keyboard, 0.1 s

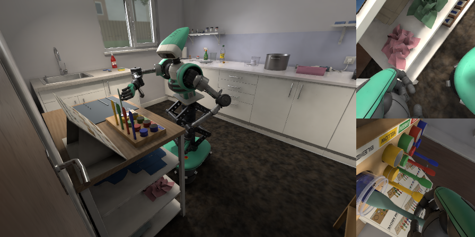R -384 343 952, -81 24 -53, 55 1 -84, 1, tips 18 34 106, 19 56 108, 7 44 64, -10 43 56, -22 42 51. L 50 832 1019, 39 90 19, 81 -43 40, 12, tips 17 -28 107, 18 -67 108, 6 -43 74, -10 -40 66, -22 -39 59. Base. Camera 1347, -1 46 89, 100 3 0

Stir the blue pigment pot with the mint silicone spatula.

R> d6 w7 x1
